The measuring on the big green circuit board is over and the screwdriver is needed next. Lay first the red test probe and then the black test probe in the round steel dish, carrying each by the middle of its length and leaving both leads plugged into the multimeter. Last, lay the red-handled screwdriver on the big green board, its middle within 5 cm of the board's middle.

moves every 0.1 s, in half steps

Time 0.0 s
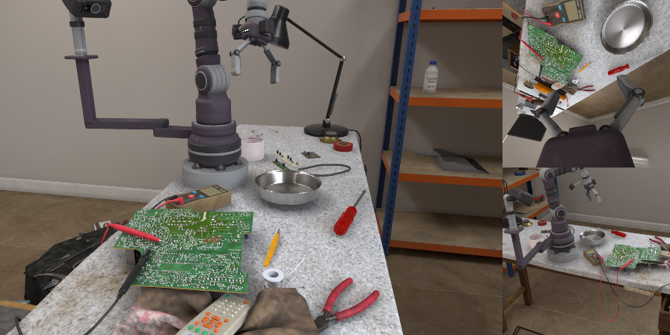C519 R507517443499595469573522565092e476474491

R500500500500500500460
R496504488496500502460
R490510469489500505460
R482518441483502508460
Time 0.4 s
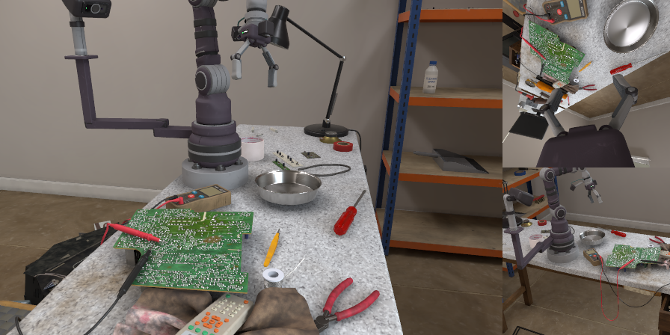C519 R507518440498594466572525564079e477474491

R473526419476502510460
R465532399470502511466
R459538387468502512500
R452542382467500509500
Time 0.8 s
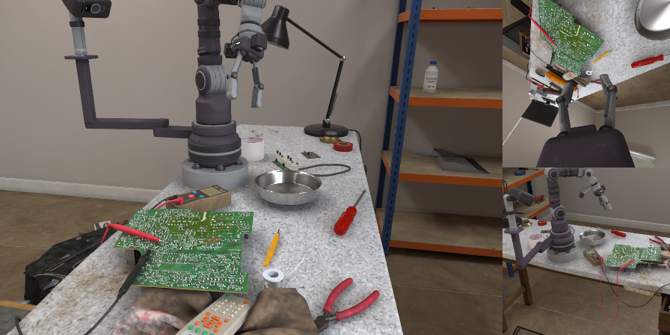C519 R501523424492588452571538559042e480474487

R446544381470498508500
R441544382474496502500
R436546385480492498500
R429548391488488489500
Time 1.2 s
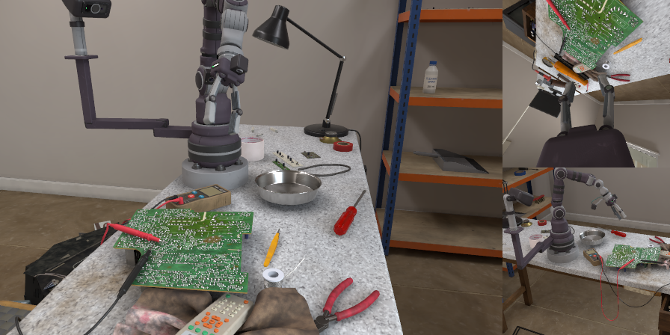C519 R492531406492581441569546555040e485474477

R421550400496484481500
R417548416506482473500
R416546435513478467500
R420544454515476464500
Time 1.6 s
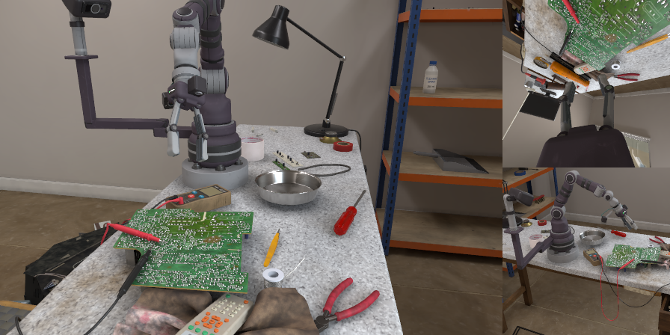C519 R480538392510583445569534564040e483479463

R422546468513474463500
R424550484512474462500
R423554496508476460500
R427556508504478459500
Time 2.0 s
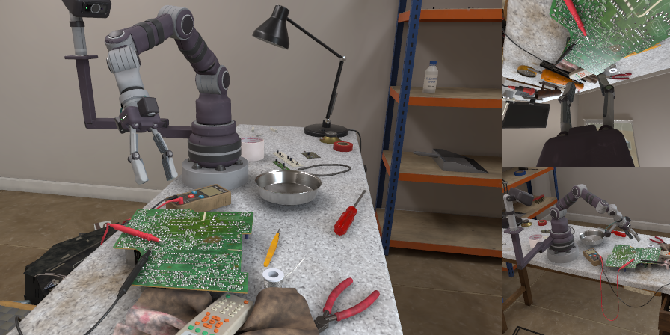C519 R468547389535581454565515575040e468491451

R431558518501480460500
R437556527497484462500
R444552532494488467500
R451544532492492470500
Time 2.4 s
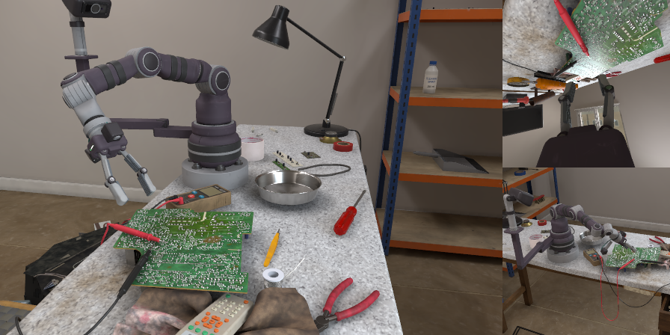C519 R458556393556571457559503581040e450510451

R461538529491494477500
R472526522494496484500
R484516513497498491500
hold
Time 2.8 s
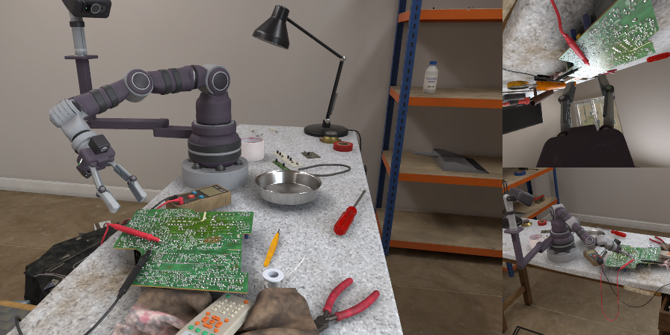C519 R454560397563564456557500582040e445521454

hold
hold
hold
R505518496
R509538494
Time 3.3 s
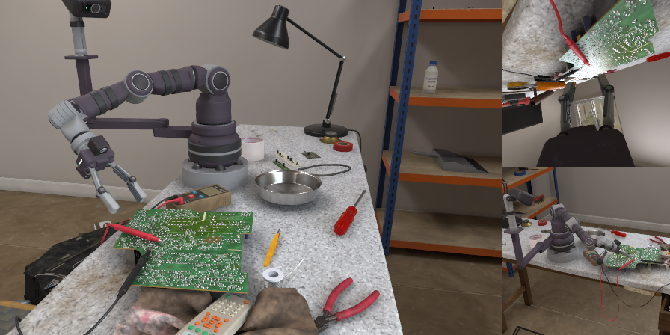C519 R454560397563564456557500582040e445522454

R513552492
R514554490
R513546492
R509536494501500503500
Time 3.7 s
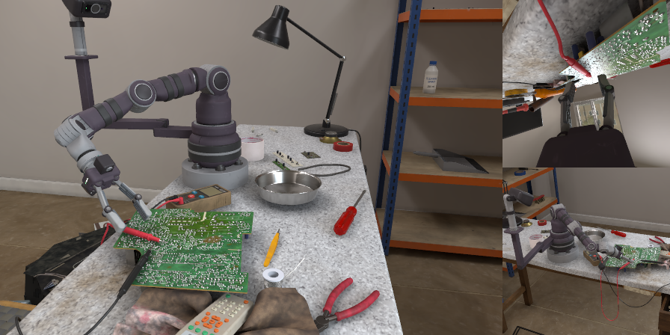C519 R456568395563564456557500582040e446527453

R505522496
hold
R501504498500500500500
R500502500500500500460
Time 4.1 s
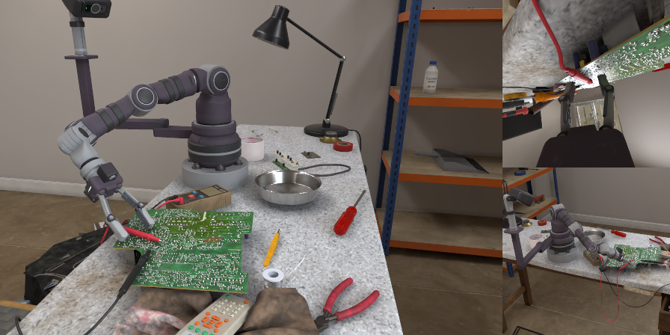C519 R456571395563565456557500582040e447529453

R500500500
hold
hold
hold
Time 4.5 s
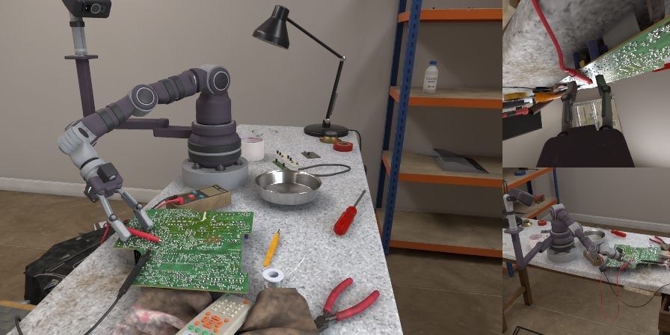C519 R456571395563565456557500582029e447529453

hold
hold
hold
hold
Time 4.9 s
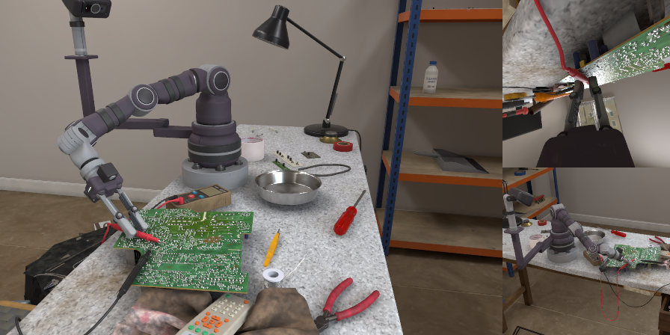C519 R456571395563565456557500582010e447529453

hold
hold
hold
R500478500500498500500e501494498
R504454501500494500500
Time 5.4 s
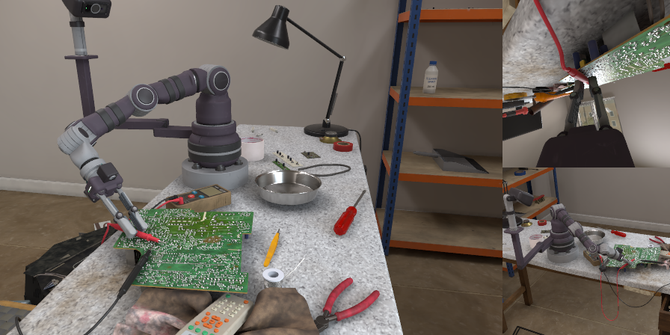C519 R456571395563565456557500582010e447529453

R512422504502490501500
R523402509503484502500
R550398520504474505500
R577408529504464505500
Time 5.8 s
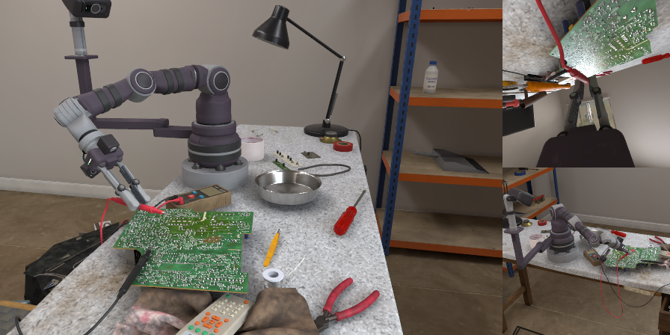C519 R460557396565566462551500586010e447519452

R601432543505456506500e532398495
R616456553505452503500e545400495
R620476566503450502500
R619488574503450502500
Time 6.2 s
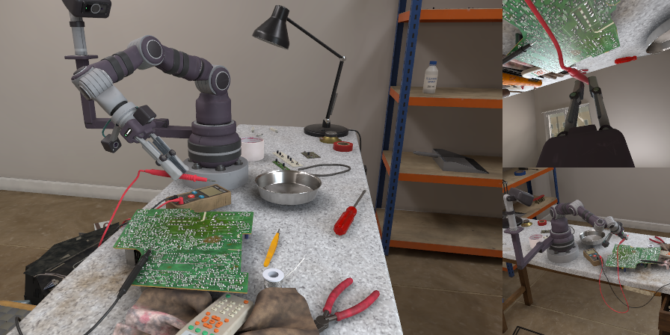C519 R477548403570569481528499596010e454503451

R616496582502450501500
R614500588500450500500
R610502595497450501500
R603504597496450502500
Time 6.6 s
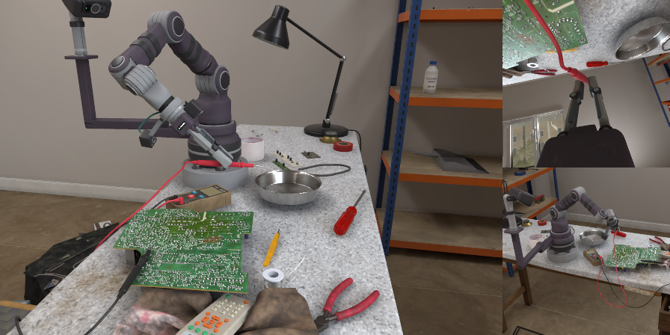C519 R495547416572570500501500600010e465491451

R593504601495450504500
R583506601497448505500
R573506601495448507500
R567506600494450508500
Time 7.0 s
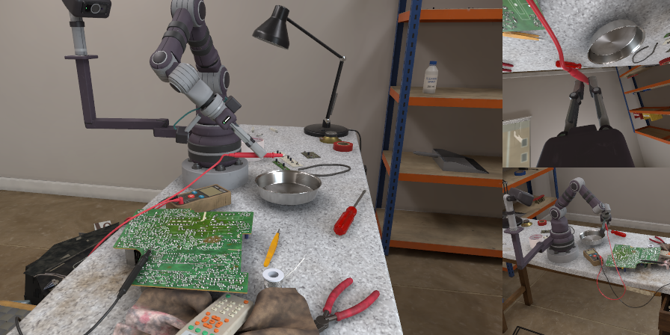C519 R509548432567572517473502596010e475484455

R557510597496450509500
R550518593496450509500
R541530584499452509500
R536542571497454508500
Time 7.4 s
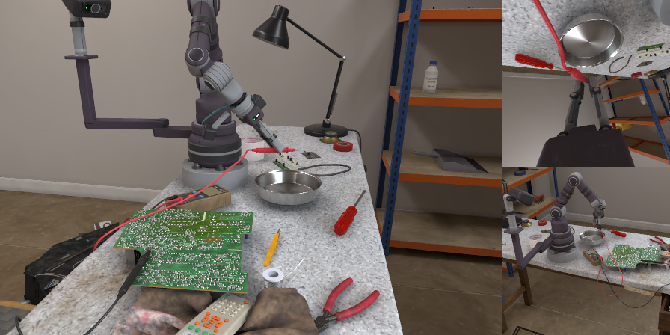C519 R518551447557576532448502586010e482481459

R527554555498460506500
R519560540499464504500
R512560525501472503500
R505556513502480501500
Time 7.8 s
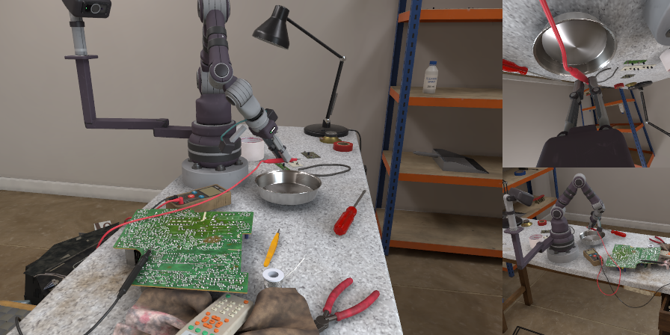C519 R522560455547577543432501573010e487484455

R503538507500488500500
hold
hold
hold
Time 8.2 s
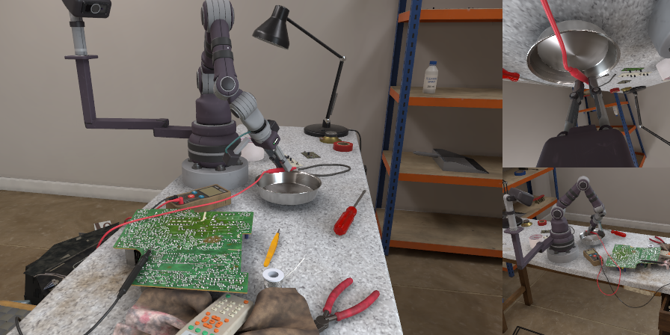C519 R522564455544577545428501569010e489488452

hold
R498516499
R498530499502500501500
R498542499
R498542499
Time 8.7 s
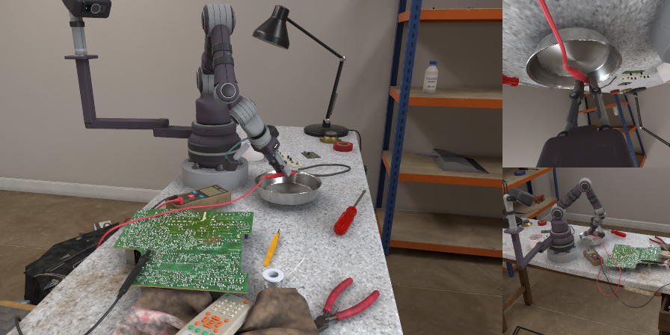C519 R522568455544577546428500569010e489490449

R498536499
R498528499
R500518500
R500510500
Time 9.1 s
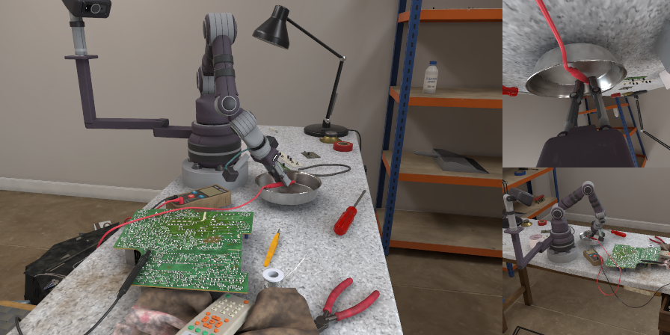C519 R522573455544577546428500569010e490494447

hold
hold
hold
R502500501500500500513
hold
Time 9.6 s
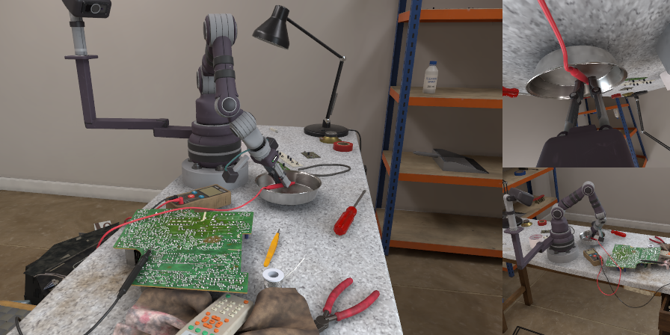C519 R522574455544577546428500569010e490494446

hold
hold
hold
hold
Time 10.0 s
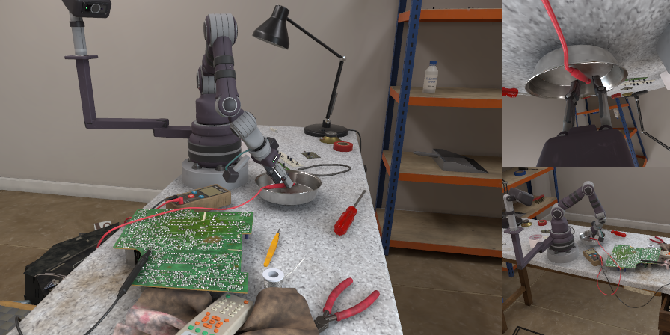C519 R522574455544577546428500569023e490494446

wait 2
R498478499
R496454495497500501500
R490424486491500496500
R484408474481500492500
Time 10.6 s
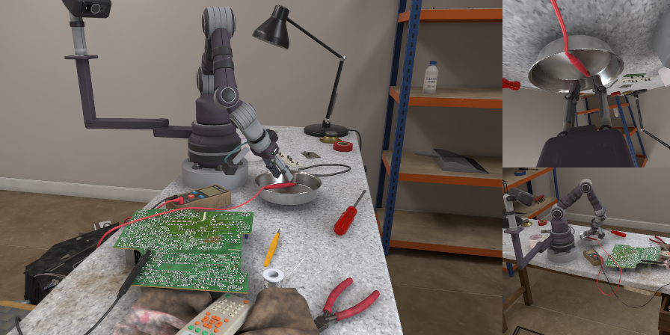C519 R522568454544578544428501569023e489490450

R475412459471500490500
R467428446463500487517
R463454438457500485500
R459474436453500484500
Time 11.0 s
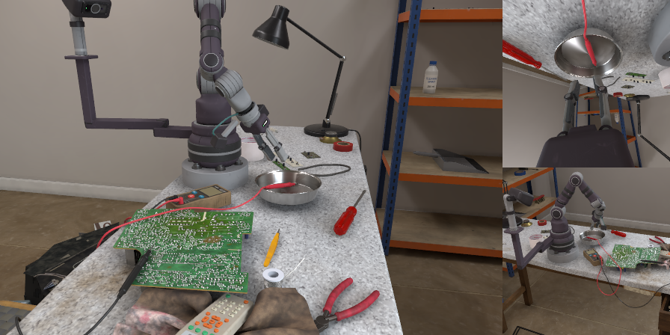C519 R517555447550582530429519568027e484481459

R457488432451500486500
R455494428449500489500
R453498424450500495500
R451500420450498499500
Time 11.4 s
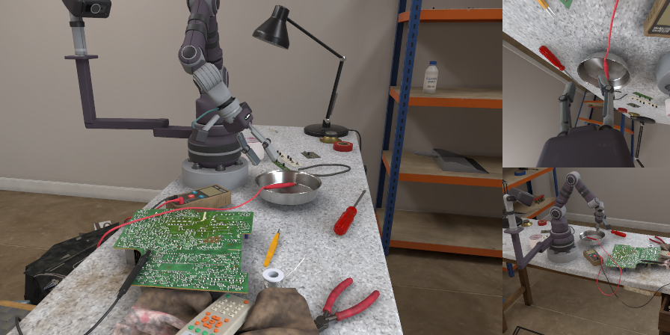C519 R510554436555583507431541559040e480480461

R447500415452498503500
R447498410451496508500
R444498408452496513500
R445498407453494519500e500512483
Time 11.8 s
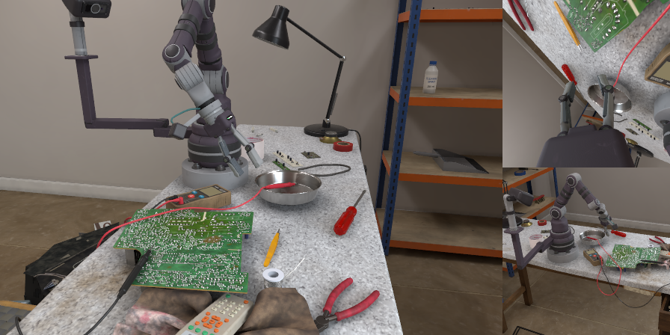C519 R501554422553583486428553545040e478481459

R444498405455494523500
R445498404457494527500
R442498404460494530500
R441500406462494534500
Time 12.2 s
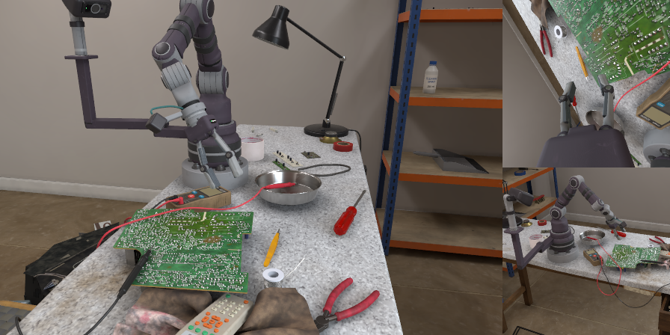C519 R492553406543584467420552529040e478484456

R440504408465492537500
R437506408470492540500
R436510410473492542500
R436512413477492545500
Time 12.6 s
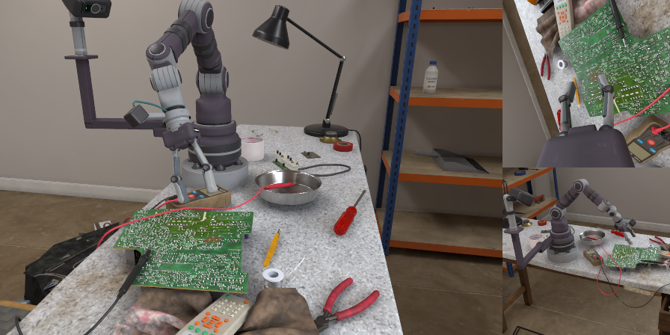C519 R482554392527585454409538517040e478488451

R439514416481494545500
R440514422484494545500
R446514431489494541500
R453514441491494538500
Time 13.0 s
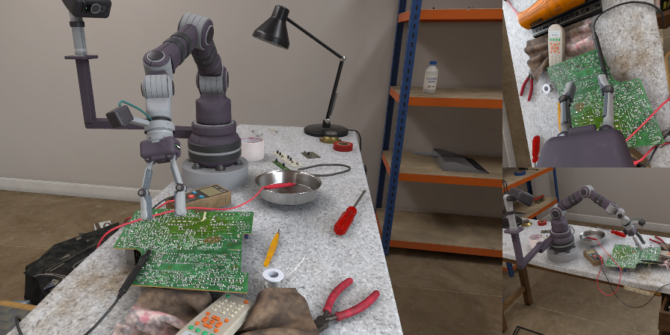C519 R472556379508584447402516511040e479496445

R461512451493496532500
R468510461495498525500
R480506476
R489504488499500509500
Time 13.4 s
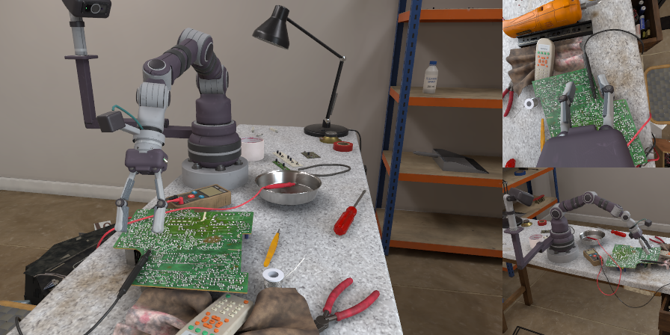C519 R466558372496583444400501508040e478502441

hold
hold
hold
hold
R499520494
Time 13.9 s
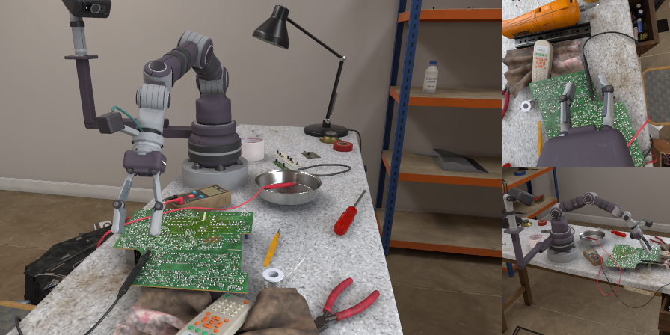C519 R466558372495583444400500508040e479503441

R498540492
R496556488500502500500
R498558489
R498550489
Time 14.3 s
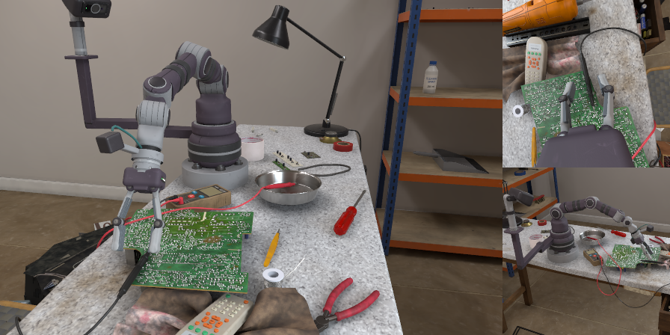C519 R466566370495583444400500509040e478509439

R498540492
R499524494
hold
hold
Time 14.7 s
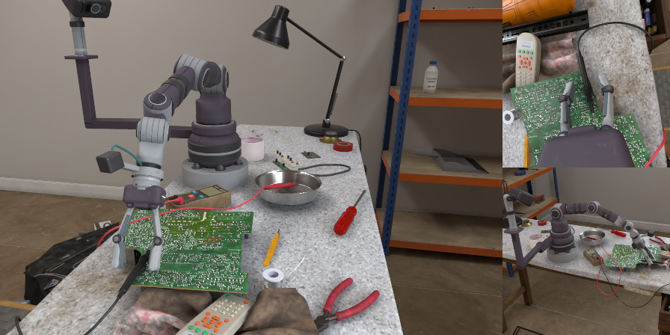C519 R465571369495583444400500509040e477513438

R500500500500500500460
hold
hold
hold
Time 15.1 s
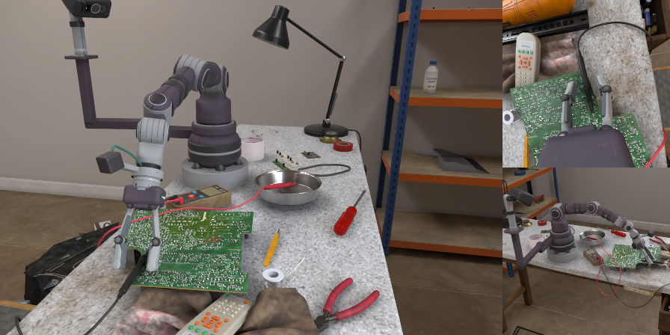C519 R465571369495583444400500509031e477513438

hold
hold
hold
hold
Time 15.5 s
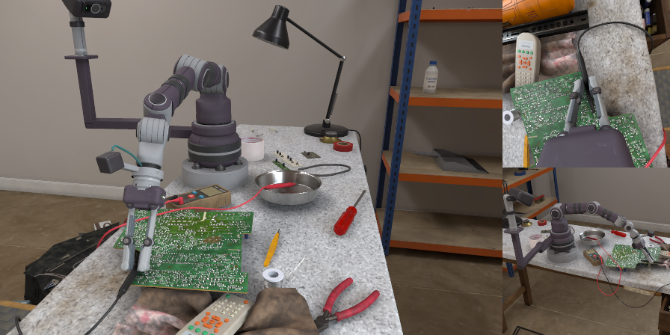C519 R465571369494583444400500509010e477513438

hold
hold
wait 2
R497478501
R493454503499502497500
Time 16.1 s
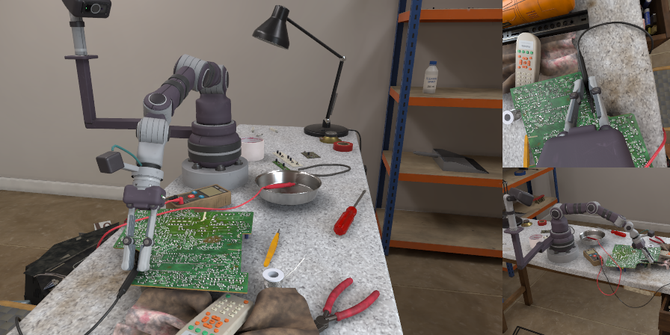C519 R465570369495583444400500509010e477513438

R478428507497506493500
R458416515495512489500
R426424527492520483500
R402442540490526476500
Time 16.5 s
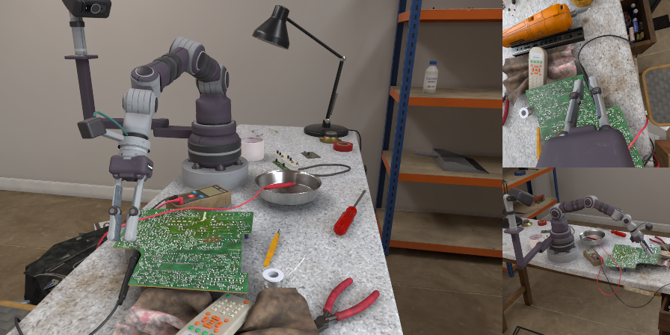C519 R460558371496582443401505515008e474504441

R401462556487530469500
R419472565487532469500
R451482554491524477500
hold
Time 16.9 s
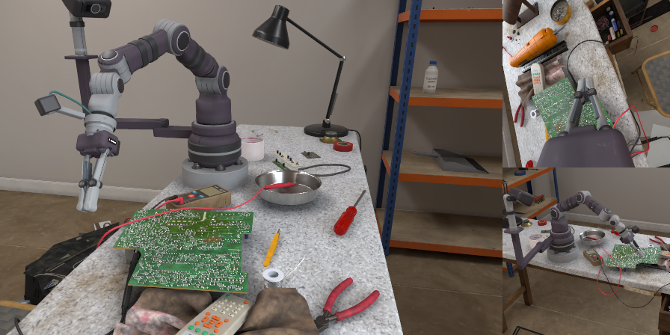C519 R446553380499578438407522529000e466497447

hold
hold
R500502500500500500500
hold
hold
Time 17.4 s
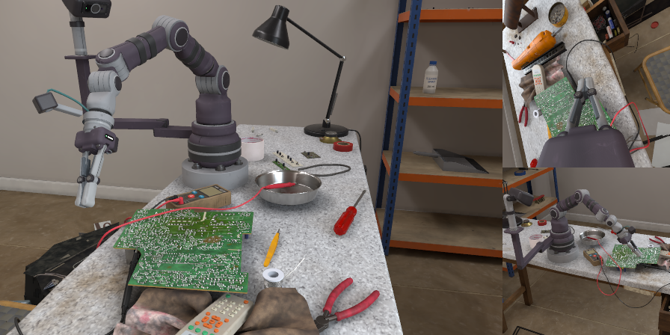C519 R445552381499578437408524531000e466496448

R500500500
R502502501501498498522
R506506502499492494500
R514512505498484489500
R522520508497476483500
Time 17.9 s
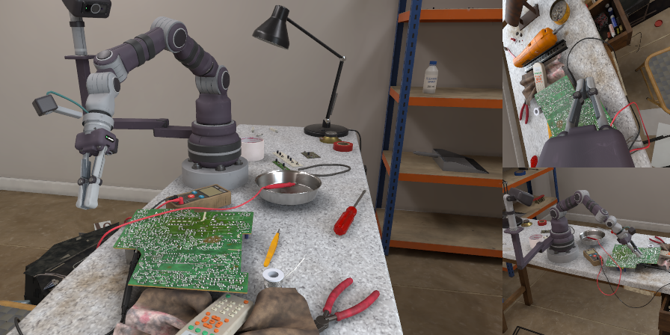C519 R446553382503578437408526528005e465496448

R528528509496468478500
R532536510494464477500
R533540508493462475500
R533544505490466476500
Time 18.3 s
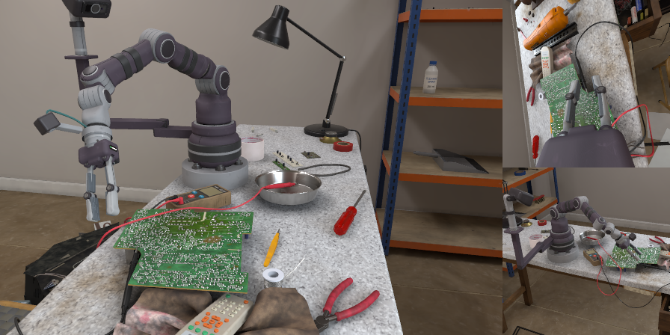C519 R451558383524574438408538510022e458502448

R529548503489470478500
R529552500489474480500
R524554497491480484500
R519550494
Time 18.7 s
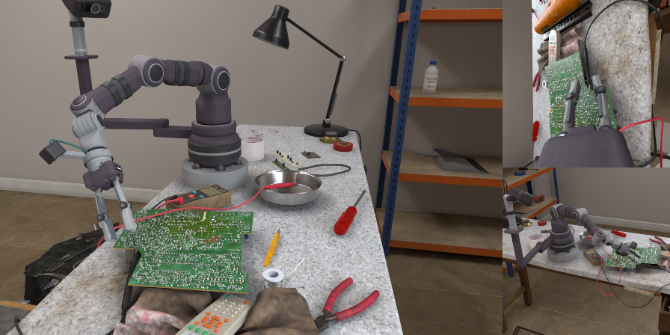C519 R455566383542567439413548493022e453515447

R512540494498494496500
hold
hold
hold
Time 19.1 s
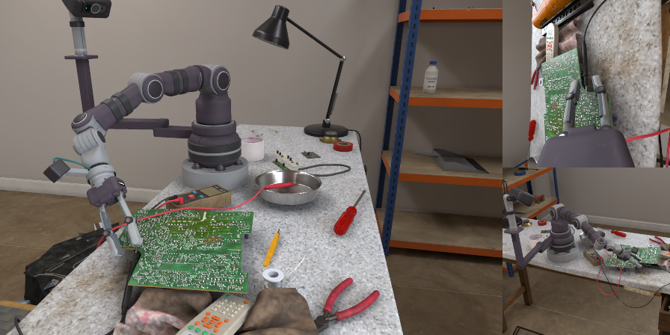C519 R457571382545566439414550490022e452522447

hold
R502508497
R503514495498500499500
R506516495
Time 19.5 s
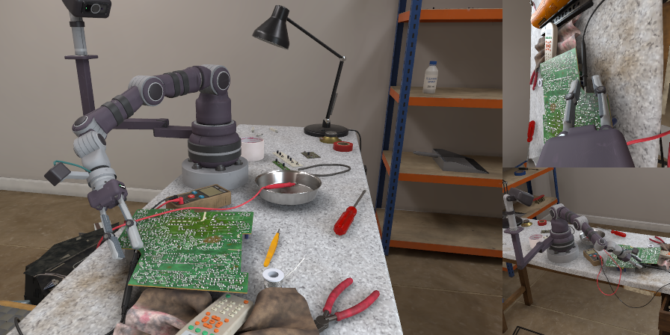C519 R457573382545565439414550490022e452523447

R503514495
R497512493501500506500
R490512490501498513500
R481514485503498524500
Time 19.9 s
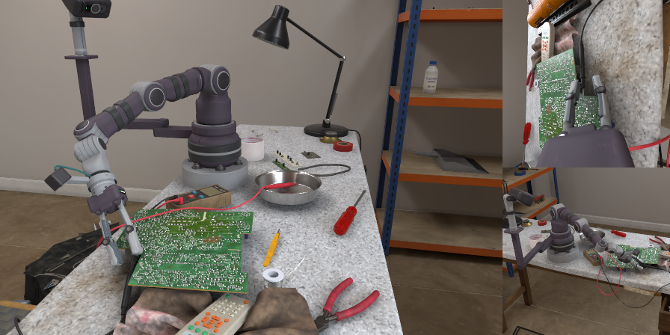C519 R457575381543567439412547490022e453526447

R479518481505496532500
R484514484503498527500
hold
R496502495500500507500
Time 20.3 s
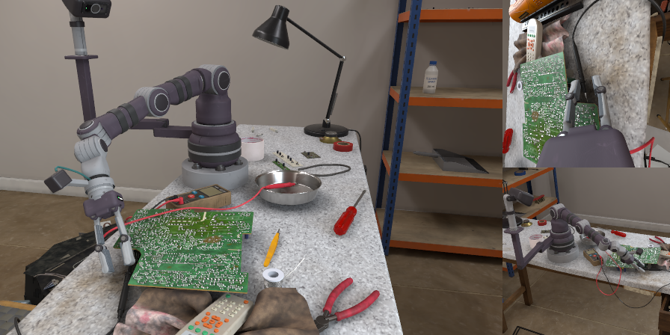C519 R454577378535573441407535489022e455528446

hold
hold
hold
R500500500500500500493
hold
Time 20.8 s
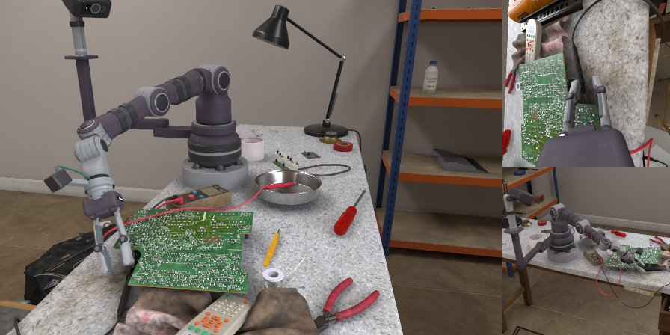C519 R454577378534573441407534489022e455528446

hold
hold
hold
R506500495500502500500
R513502485497504501500
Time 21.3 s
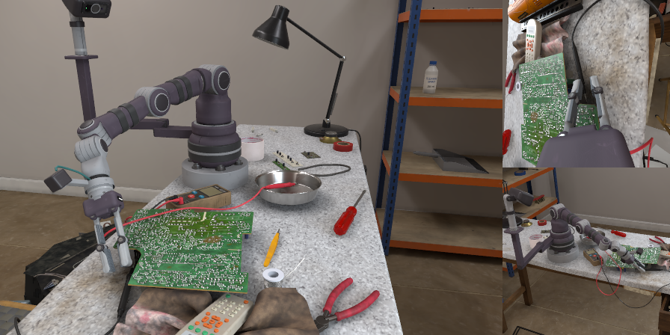C519 R454577378534573441407535489015e455528446

R518504478496506502500
R520506475493508503500
R519510476495508504500
R515514479495508504500
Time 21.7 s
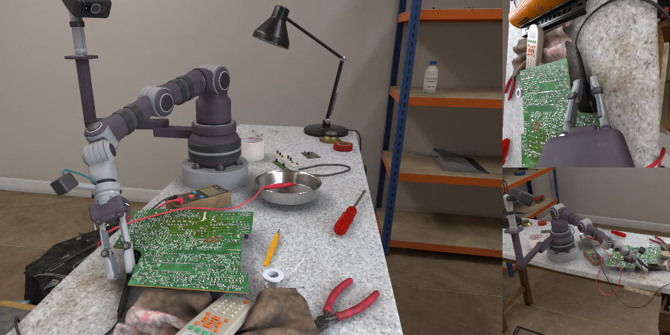C519 R457578374531572438406533492015e458528444

R510512485495506504500
R506508492
hold
R501502498500500500494
